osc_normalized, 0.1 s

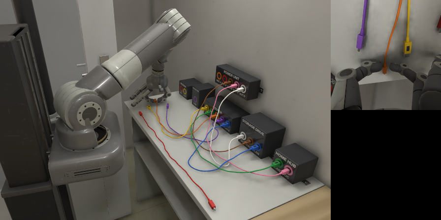R 399 565 13, -3 20 -98, -100 4 4, 17, tips 0 -22 158, 30 125 157, 0 19 160, -30 125 157. Camera 123 -699 648, 22 85 -47, 97 -25 0

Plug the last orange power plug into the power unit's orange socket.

[0.001, 0.000, -0.022, 0.000, 0.000, 0.000, 0.78, 0.000, 0.000, 0.000, 0.000, 0.000, 0.000, 0.000, 0.000, 0.000, 0.000, 0.000, 0.000]
